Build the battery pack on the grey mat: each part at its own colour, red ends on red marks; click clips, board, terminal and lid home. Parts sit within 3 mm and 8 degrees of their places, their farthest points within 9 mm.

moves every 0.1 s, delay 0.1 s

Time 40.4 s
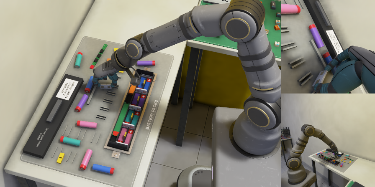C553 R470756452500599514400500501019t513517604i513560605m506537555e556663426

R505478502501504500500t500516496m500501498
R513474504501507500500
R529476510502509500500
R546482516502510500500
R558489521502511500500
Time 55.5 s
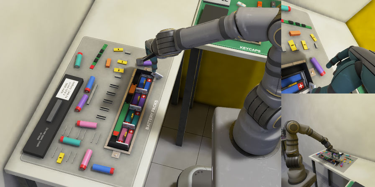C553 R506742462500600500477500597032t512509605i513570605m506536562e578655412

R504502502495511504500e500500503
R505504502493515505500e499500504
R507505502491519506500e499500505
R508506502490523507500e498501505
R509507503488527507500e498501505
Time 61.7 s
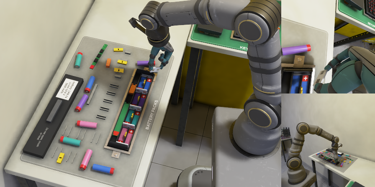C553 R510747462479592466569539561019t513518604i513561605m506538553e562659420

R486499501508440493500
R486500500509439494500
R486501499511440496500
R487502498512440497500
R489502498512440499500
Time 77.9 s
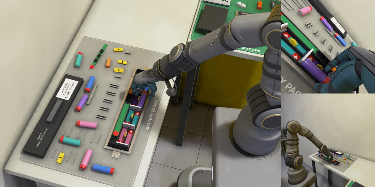C553 R500756442499600499404500528018t513518604i513561606m505536562e576655410

R484475498500501500500
R470476495501502500500
R453483491501503500500
R440490487500503500500
R432495485500504500500
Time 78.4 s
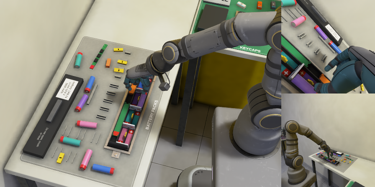C553 R491748440500600499405500530018t513518604i513561606m505536562e572655409

R429498484
R429499483500504500500
R431501484
R437503485500503500500
R447506488501503501500
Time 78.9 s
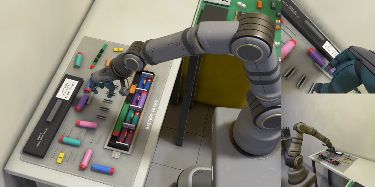C553 R464748435501600499406501534018t513518604i513561606m505536562e551662405

R461510491501503501500
R474511494
R486509497
hold
hold
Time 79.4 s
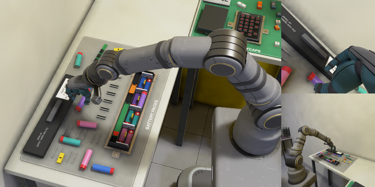C553 R451751432500600500407500537018t513518604i513561606m505536562e542668403

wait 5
R501499501
hold
hold
hold
R501511500499501500500t500501500i500497500
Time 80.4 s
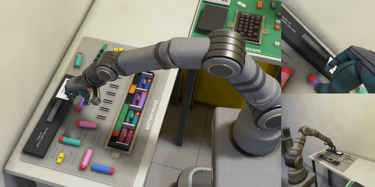C553 R451751432500600500407500537018t513518604i513561606m505536562e542668403

R502521499t500504500i500494500
R502525499i500494500
R501520499t499504500i500494500
R499512501t500504500i501494500
R498506502t500504500i501494500
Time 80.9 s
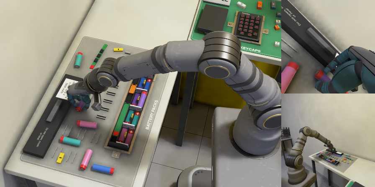C553 R452758431500600499407500537009t513523604i513553606m505536562e540669403

R497502501t500504500i501493500
Rt500499500i500497499
Rt501505499i501494498m500500499
Rt501511497i502490496m500500497
R500500501t501515495i502488495
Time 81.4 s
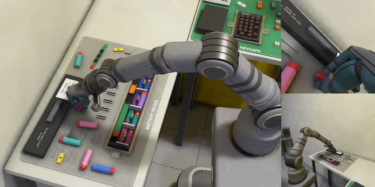C553 R451759432500600499407500537007t513524604i514549605m505536561e539670403

Rt501514496m500500497
Rt501514496i501487495m500500497
Ri502487495
R500499500m500500497
R500493500
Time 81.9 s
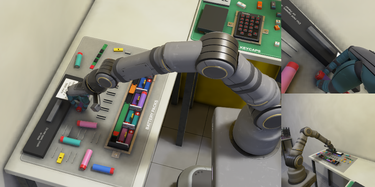C553 R451759432500600499407500537006t513525604i513549605m505537557e539670404

R501486500
R504478501499499499500m500500498
R511473502497499498500
R526474504496498498500
R542479506496498498500m500501498
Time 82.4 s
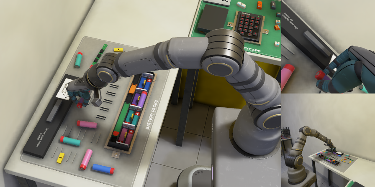C553 R454751432501600497407502536006t513525604i513549605m506537554e544666404

R555487507496497498500
R562493507495497497500
R565497507495497497500
R565499507495497497500
R560502506495497497500
